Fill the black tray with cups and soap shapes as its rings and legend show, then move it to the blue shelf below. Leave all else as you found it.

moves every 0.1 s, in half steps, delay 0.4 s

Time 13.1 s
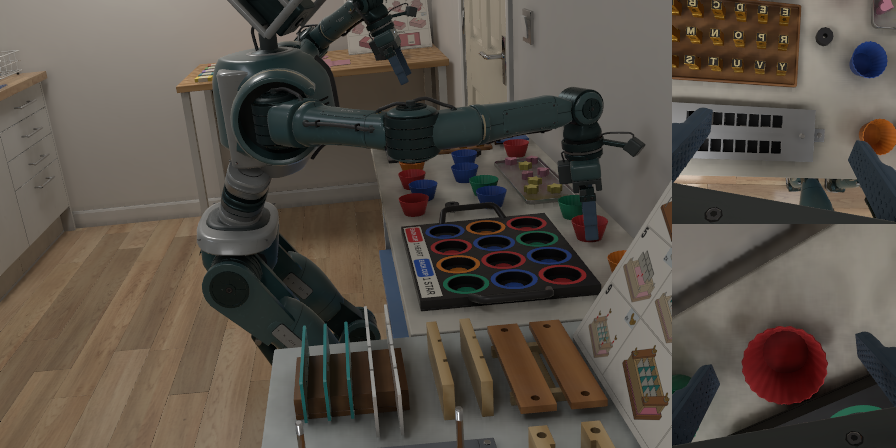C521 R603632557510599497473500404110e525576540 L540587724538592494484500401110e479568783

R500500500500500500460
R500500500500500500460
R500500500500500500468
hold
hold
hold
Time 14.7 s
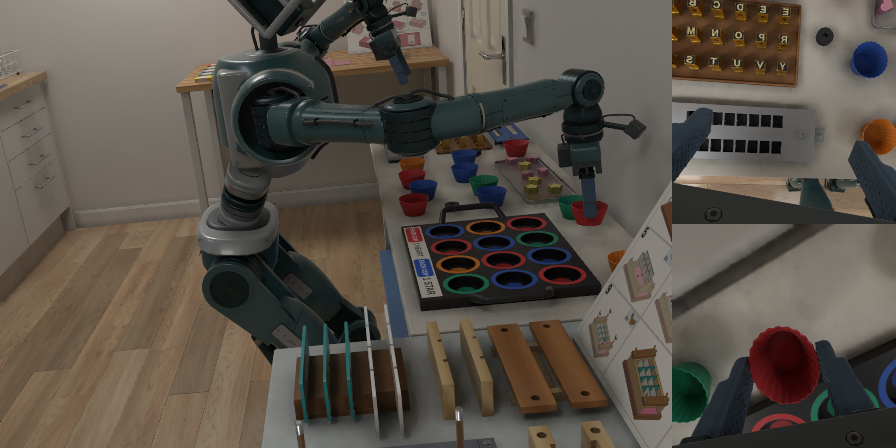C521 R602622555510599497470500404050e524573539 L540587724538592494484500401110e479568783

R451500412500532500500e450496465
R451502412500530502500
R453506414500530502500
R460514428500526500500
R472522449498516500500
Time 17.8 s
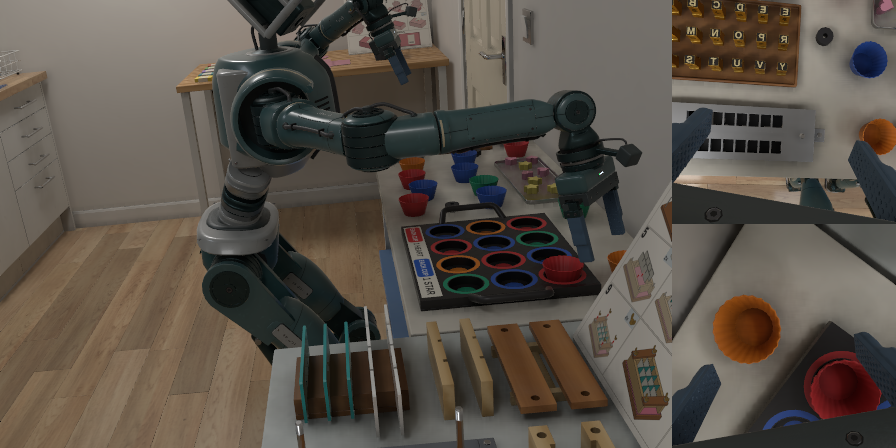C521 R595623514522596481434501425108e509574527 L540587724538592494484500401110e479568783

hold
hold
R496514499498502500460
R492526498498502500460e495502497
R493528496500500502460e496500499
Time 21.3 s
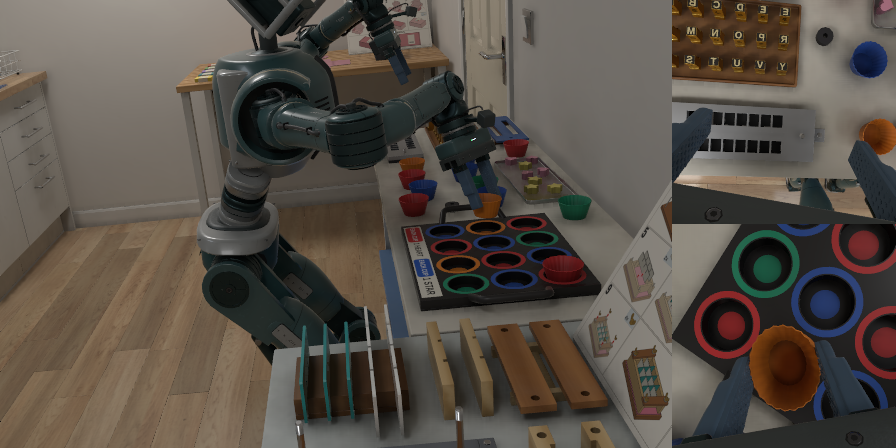C521 R559621569528591471429500430049e502571523 L540587724538592494484500401110e479568783

R506540501
R504544501
R502536500500498498500
R500520502
hold
R500500500
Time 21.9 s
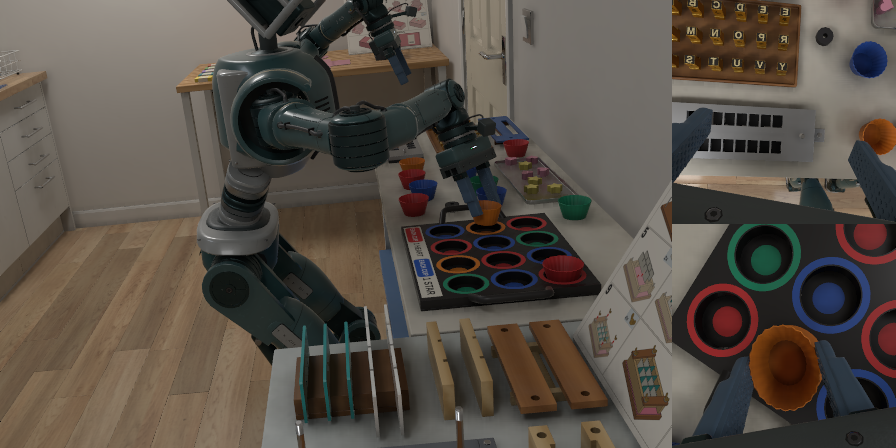C521 R560626570528591471429499430049e503573524 L540587724538592494484500401110e479568783

hold
R500500500500500500540
R500498500500500500540
R502494500500500500540
R506478501500500500540
R512464502502500500540
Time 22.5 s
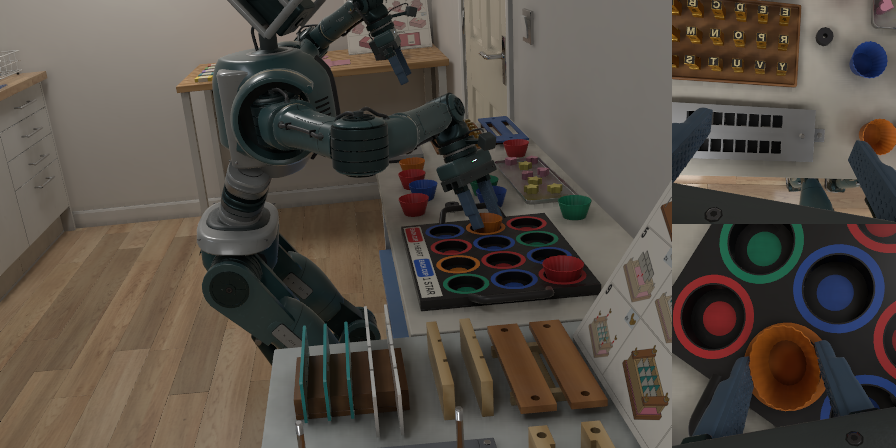C521 R560631570529591471429500429049e503575523 L540587724538592494484500401110e479568783

R530466511503492505532
R550476517504484509500
R561486521505476513500
R563494521507470516500
R561500521509468516500
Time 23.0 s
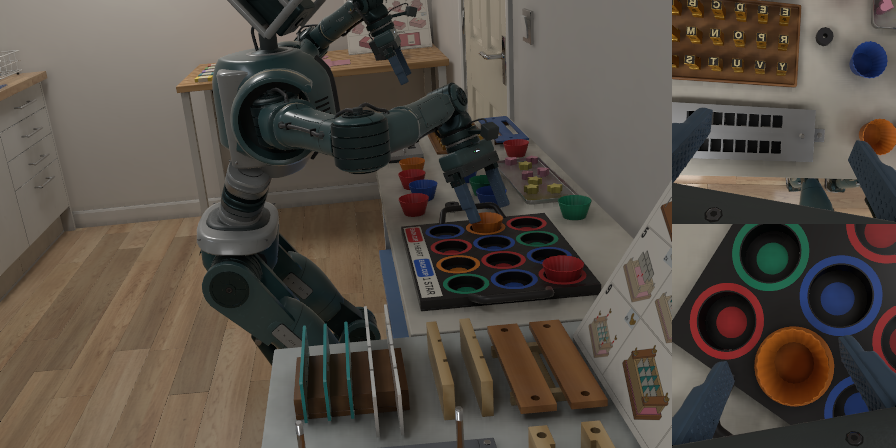C521 R562625570529592472430500429089e503574524 L540587724538592494484500401110e479568783

R561502521509468516500
R561500521509468516500
R561500521509468516500e547494541
R561502521507470516500e546492544
R561502521507470516500
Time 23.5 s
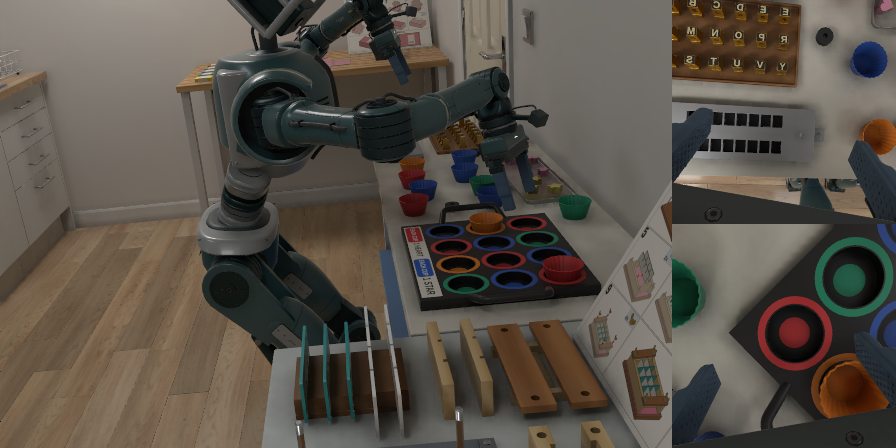C521 R578623576521596484450497414108e513572530 L540587724538592494484500401110e479568783

R561502521509468516500
R559504519509468516500
R552512517506476511500
R542516513505484507500
R523512505
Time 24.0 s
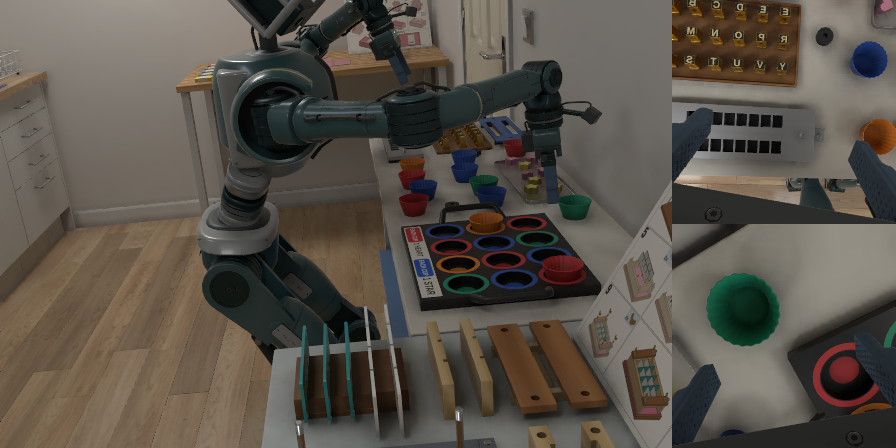C521 R595623582508600496477498403108e526571542 L540587724538592494484500401110e479568783

R508504500500498500500
hold
hold
R498512500498500500460
R495526497498500500460
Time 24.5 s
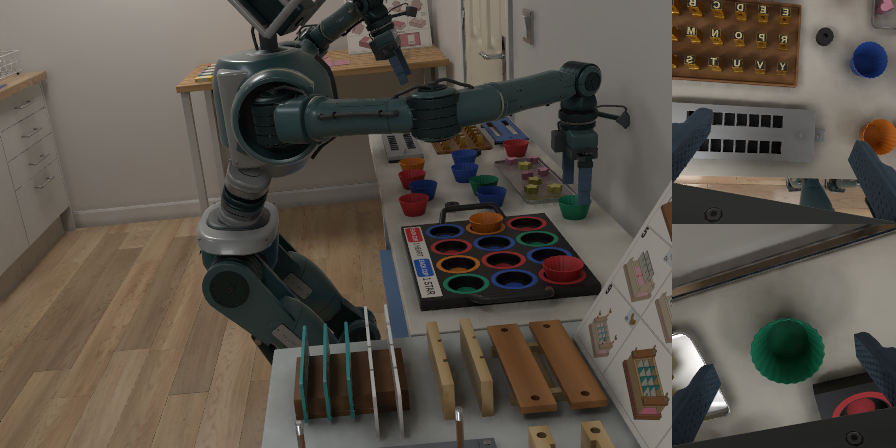C521 R605626585499600501494501400108e536573557 L540587724538592494484500401110e479568783

R495530497498500500460
R498524498500500498460
R500514500500500500460
hold
hold
hold
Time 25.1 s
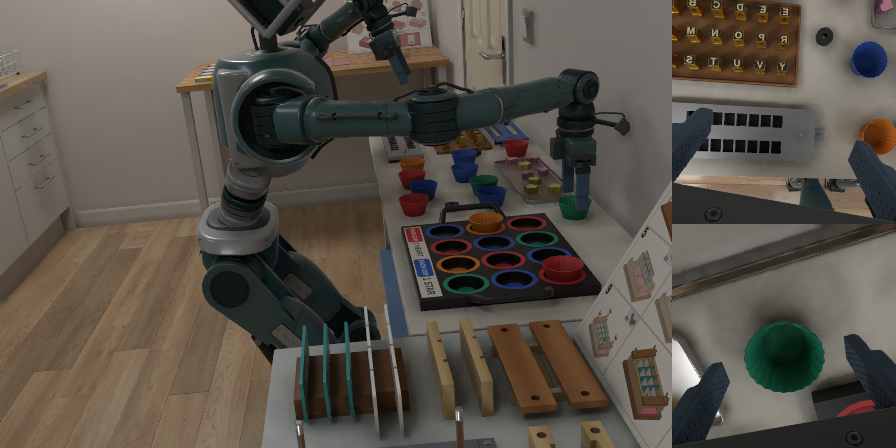C521 R605630584500600500494500400088e535575556 L540587724538592494484500401110e479568783

hold
R500496500
R500478500
R498456498
R485440485500504500497
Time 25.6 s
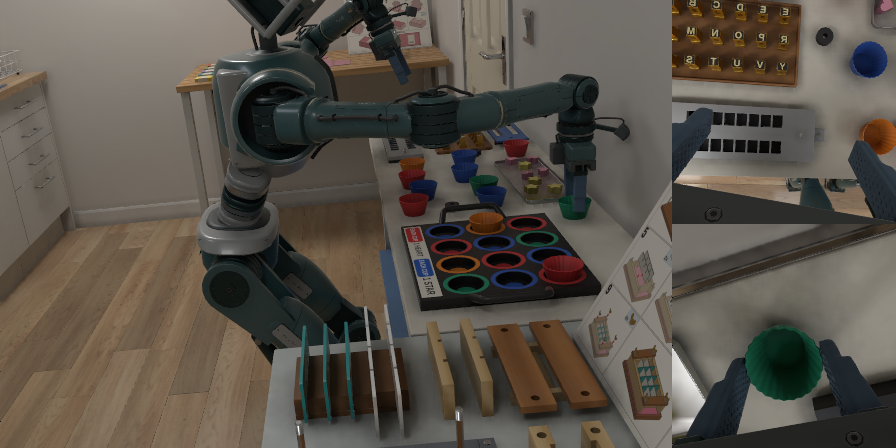C521 R605632584500600500494500400054e536576556 L540587724538592494484500401110e479568783

R472438469500510500500
R453454449500516500500
R440474434500520500500
R432490426500522500500
R432496426500522500500
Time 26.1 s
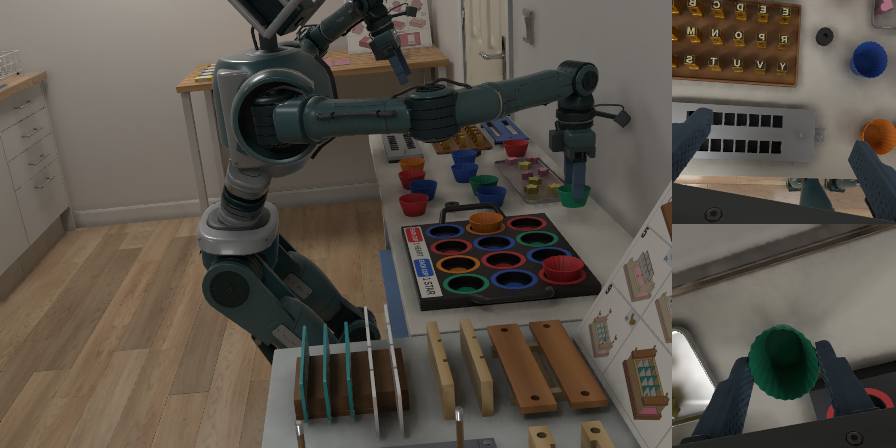C521 R603624583500600500493500400050e534572554 L540587724538592494484500401110e479568783

R432500426500522500500
R432500426500522502500
R430500426500522502500
R431500428500522500500
R432500426500522500500
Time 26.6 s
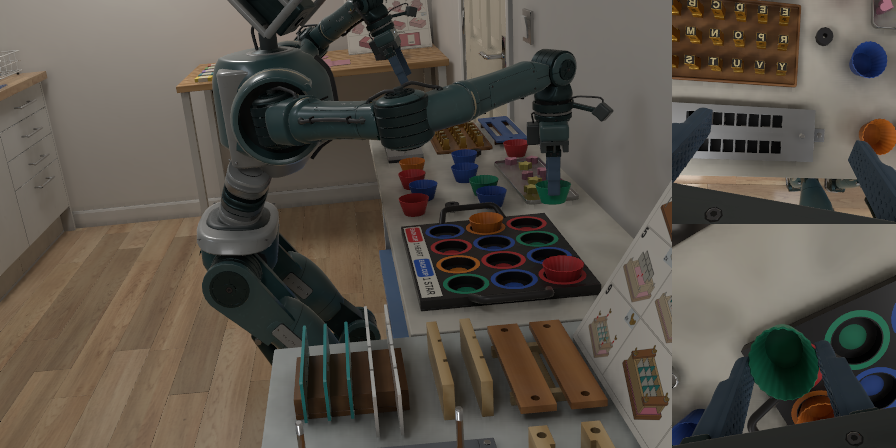C521 R588617566501600500475500403050e520570536 L540587724538592494484500401110e479568783

R432500426500522502500
R432500426500524502500
R432500426500522500500
R432500426500522500500
R431502428500522500500
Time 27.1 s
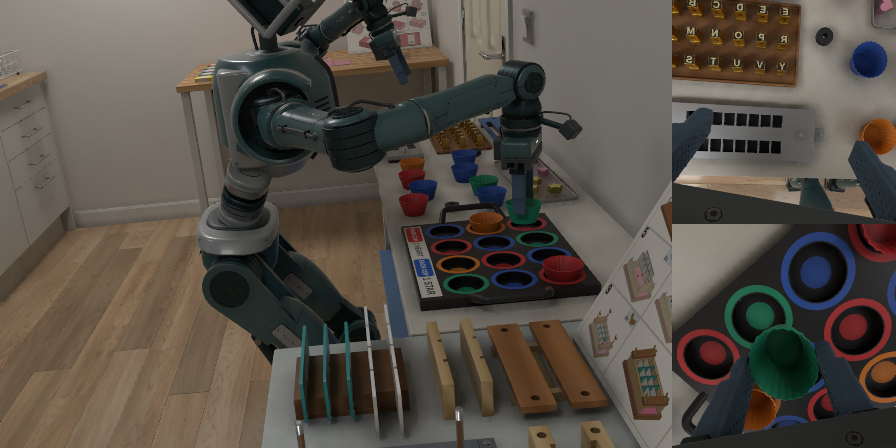C521 R569617546501600499455500411050e499572522 L540587724538592494484500401110e479568783

R433506429500522502500
R438510434500520502500
R453518449500514500500
R470524467500508500500
R487518485
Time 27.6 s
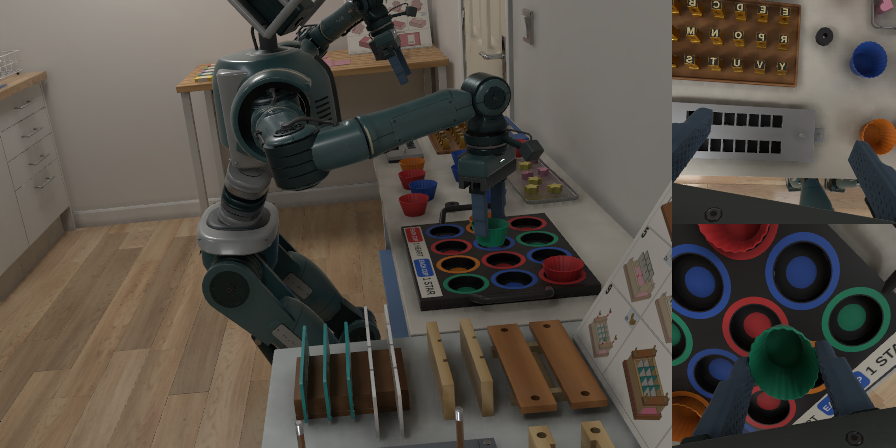C521 R550617526501600500437500422050e477575515 L540587724538592494484500401110e479568783

R495506495
R500500500
hold
hold
hold
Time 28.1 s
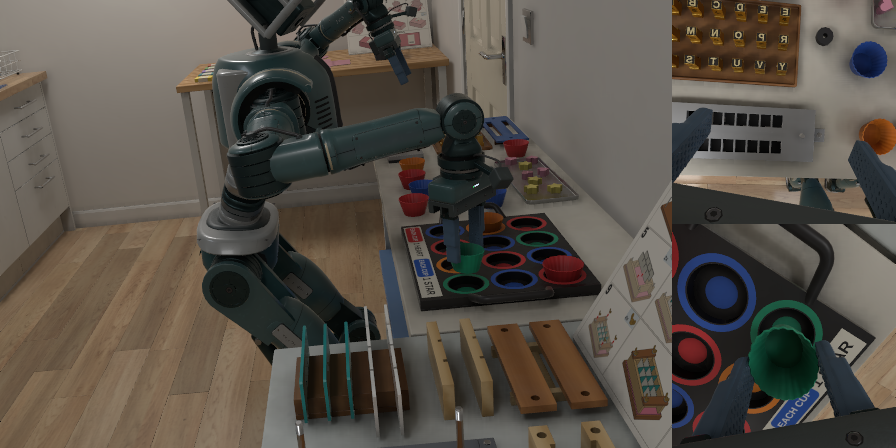C521 R539621514500600500429500430050e465577515 L540587724538592494484500401110e479568783

R500522498500502500500
R501542496
R498548498502500500500
R498540500502500500500
R500522500
R500508500
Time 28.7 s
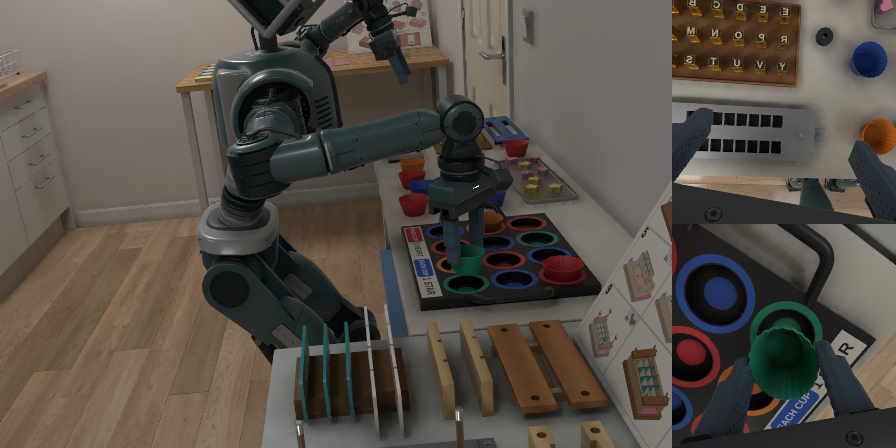C521 R539623514500600499428500430050e465577515 L540587724538592494484500401110e479568783

hold
hold
R500500500500500500540
R500494500500500500540
R501478504500500500540
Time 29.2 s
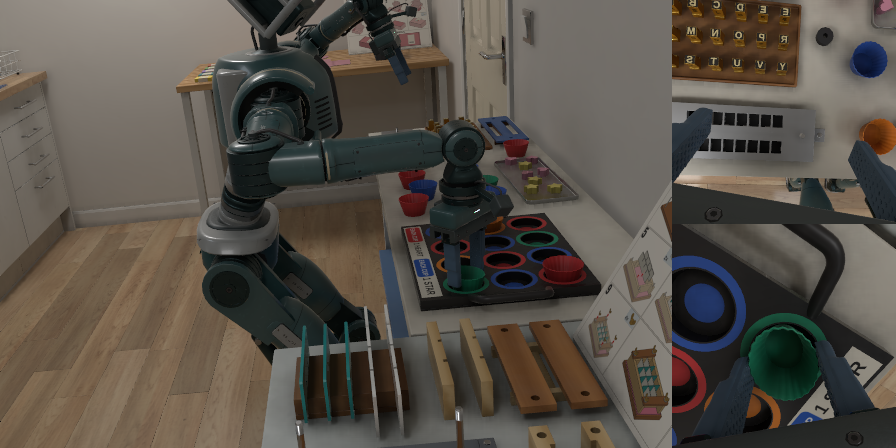C521 R539631513500600500428500430050e464577515 L540587724538592494484500401110e479568783

R505464513500500500540
R514466538500500500536
R521474566
R527486583
R530494592
R531500596
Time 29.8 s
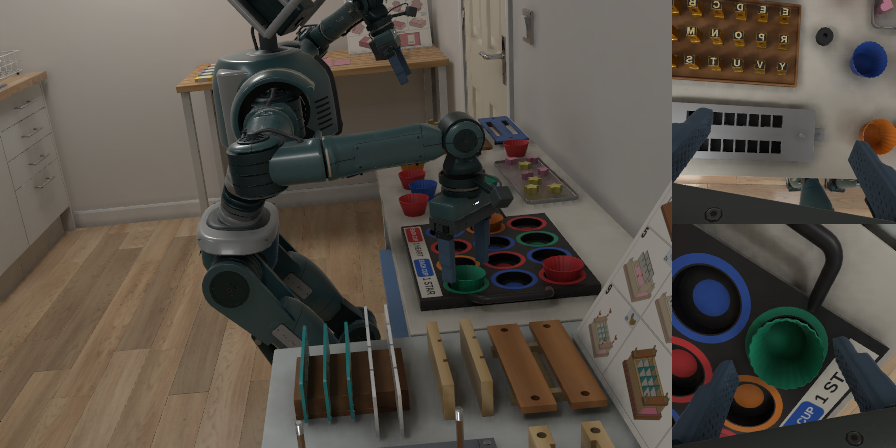C521 R540627515500600500428500430081e465577515 L540587724538592494484500401110e479568783

R531500596e558490506 Le500500498
R531500596
R531498596500498500500
R529502596
R531502596
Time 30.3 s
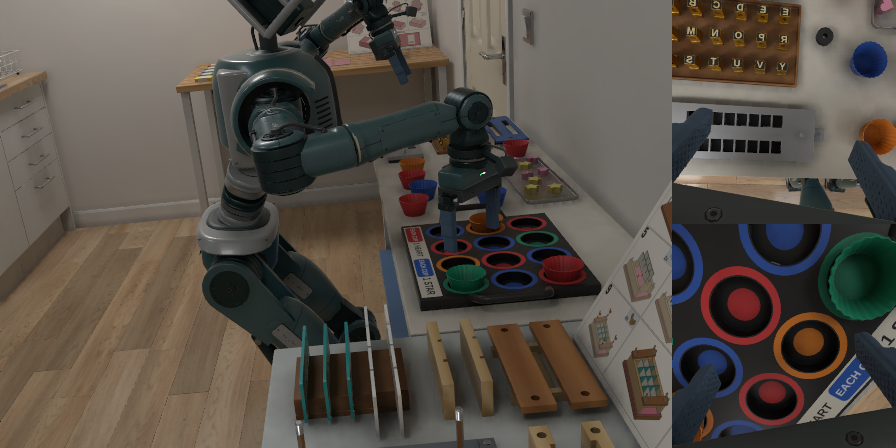C521 R547623537500600500428500431108e476576515 L540587724538592494484500401110e479568783

R531500596e577486531
R531500596e576486535
R533498595e577490541
R531500594e576490547
R531500596
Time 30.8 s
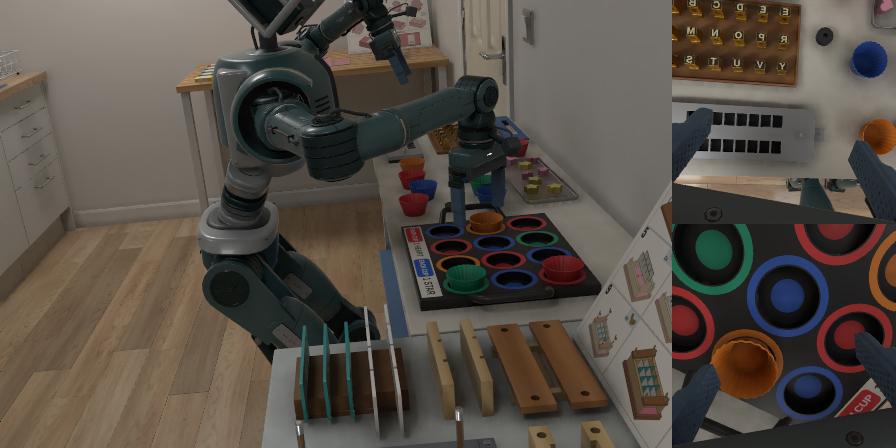C521 R555623563500600500429500430108e495574520 L540587724538592494484500401110e479568783

R531500596
R531504594500500500500
R528506588
R522512570
R516514548
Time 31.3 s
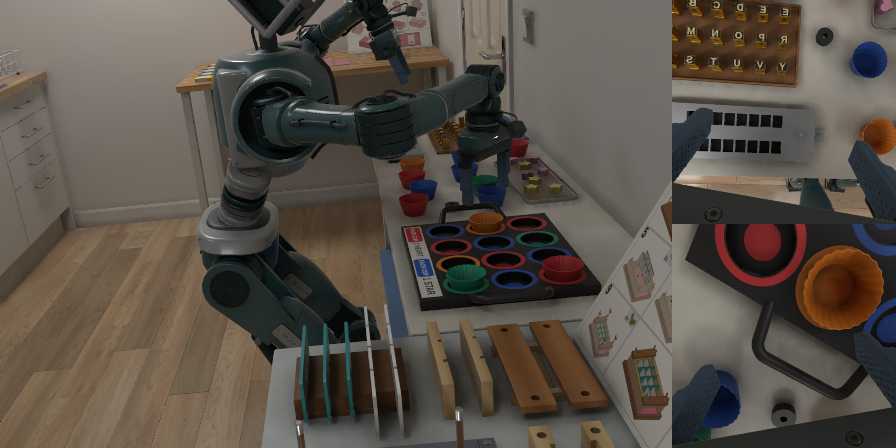C521 R564623590500600500429500430108e516570532 L540587724538592494484500401110e479568783

R509512524
hold
hold
hold
hold
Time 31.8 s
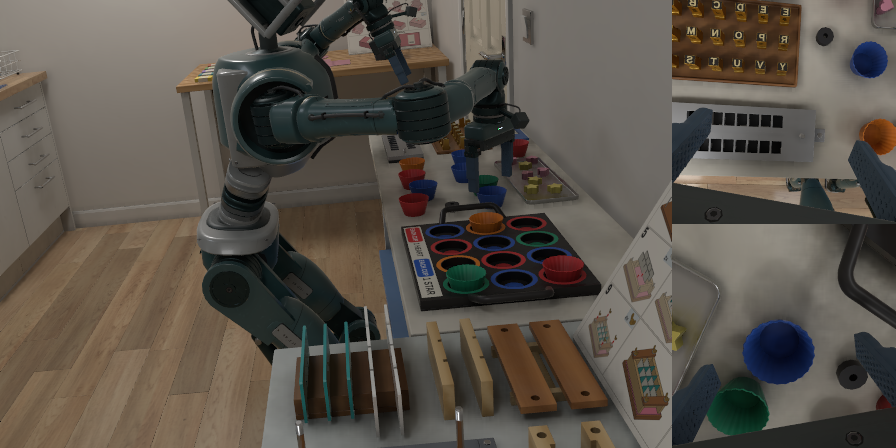C521 R570626610500600500429500430108e530571548 L540587724538592494484500401110e479568783

R498512498500500500460
R497524497500500500460
R498528498500500500460
R500524500500500500460
R500514500500500500464
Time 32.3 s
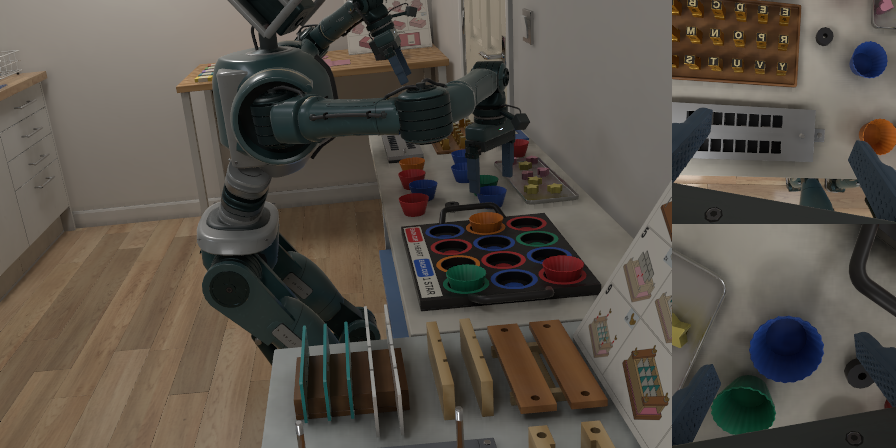C521 R571626611500600500429500430107e531571548 L540587724538592494484500401110e479568783

hold
hold
hold
hold
R500496500
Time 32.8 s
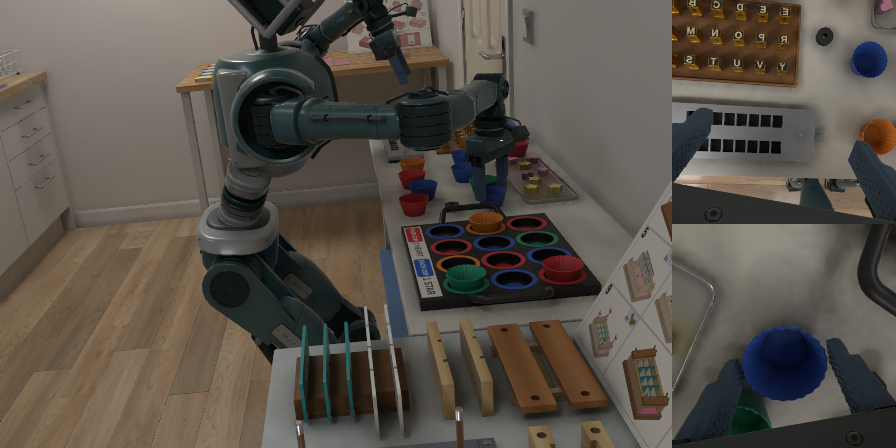C521 R570632611500600500429500430062e531574548 L540587724538592494484500401110e479568783

R500476500500500500494
R499454496e497476497
R497440477e485466485
R495440456500500500507
R492456431500500500509
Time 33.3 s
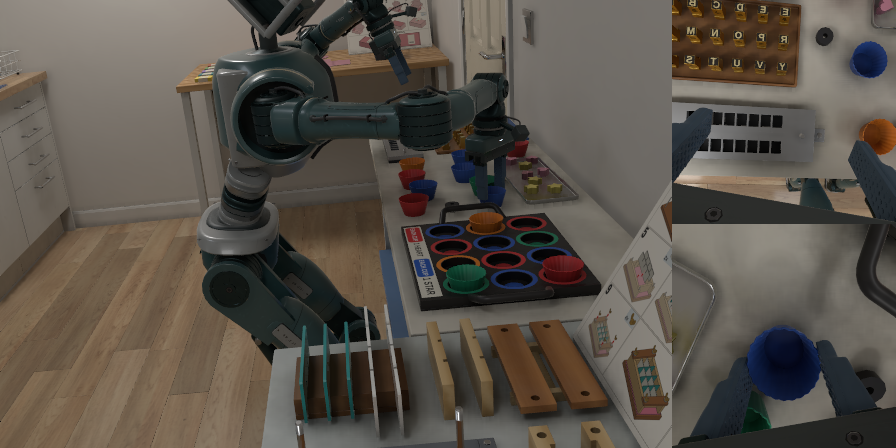C521 R570631611500600500429500430051e531574548 L540587724538592494484500401110e479568783

R488474410500500500490
R487492399500500500509
R487498397
R487500399
R487500399
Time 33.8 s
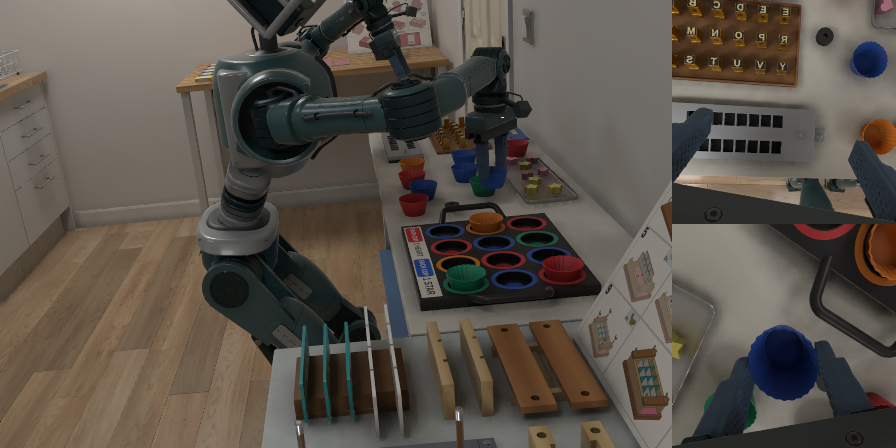C521 R569618599501600500429501430049e525568542 L540587724538592494484500401110e479569783

R487500397
R489502397e440506467
R489502399e446500474
R489500399
R487498397
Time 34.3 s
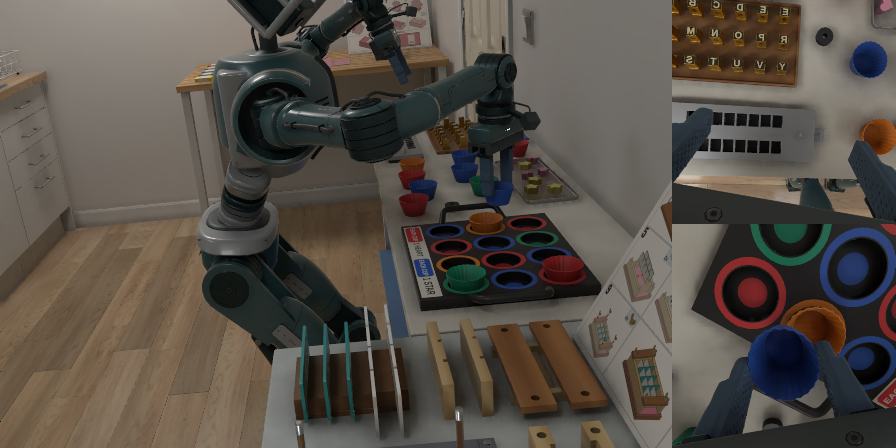C521 R565617571501600500429501430050e508570527 L540587724538592494484500401110e479569783

R487500397
R487500399
R489502399500500500500
R489506399
R489512406
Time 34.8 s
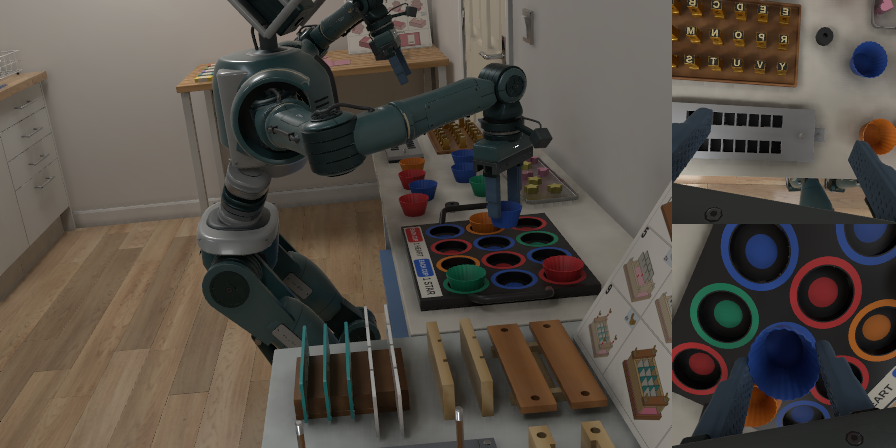C521 R562617543500600500429500430050e493572519 L540587724538592494484500401110e479569783

R492520431
R495526456
R498518479
hold
R500500500
